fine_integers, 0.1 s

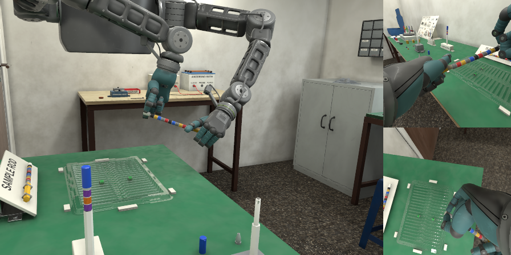R 438 15 154, 56 -46 -69, -74 9 -67, 0, tips 18 36 106, 18 57 108, 6 45 63, -10 43 55. L 486 131 64, -15 -59 -80, -90 42 -14, 0, tips 59 -98 79, 23 -47 56, 5 -45 53, -12 -43 47. Base. Camera 1255 -224 328, -88 40 -23, 41 91 3
43780,1471,15419,-16474,21748,-11435,0,1793,3620,10626,1848,5666,10786,620,4477,6294,-1003,4329,5527,48557,13064,6358,13501,-22366,6184,0,5928,-9802,7865,2295,-4669,5633,538,-4489,5306,-1215,-4251,4711,0,0,0

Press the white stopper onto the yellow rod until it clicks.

43779,1461,15418,-16470,21746,-11416,0,1793,3720,10526,1848,5466,10686,621,4487,6299,-1001,4333,5520,48557,13061,6374,13501,-22366,6185,0,5636,-9899,7810,2316,-4941,5487,532,-4796,5201,-1240,-4502,4636,5,0,0
